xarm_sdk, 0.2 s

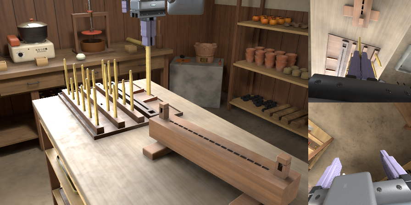R 397 -431 1193, 0 0 -100, 0 -100 0, 94. L 118 726 1205, 0 0 -100, 74 68 0, 6. Base. Camera 20 1610 1376, 9 -92 -39, -100 -9 -1
right.set_servo_cartesian([396.6, -430.8, 1193.0, -179.9, 0.0, 0.0])
right.set_gripper_position(850)
left.set_servo_cartesian([117.6, 726.3, 1205.1, 179.8, 0.1, 132.5])
left.set_gripper_position(54)
base.move(0.0, 0.0, 0.0)

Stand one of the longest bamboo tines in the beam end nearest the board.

right.set_servo_cartesian([396.6, -430.7, 1193.0, -180.0, 0.0, 0.0])
left.set_servo_cartesian([81.4, 761.9, 1216.1, 179.9, 0.2, 133.7])
left.set_gripper_position(2)
base.move(0.0, -0.1, 0.0)
